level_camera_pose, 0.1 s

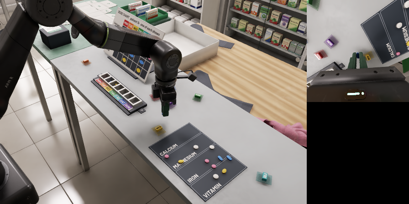R 38 672 758, 0 100 0, 19 0 -98, 8. Base. Camera 729, 0 64 77, 100 1 0
R509668439500600500519500402008 B500500500

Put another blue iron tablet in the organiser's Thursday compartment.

R503668451500600500494500400006
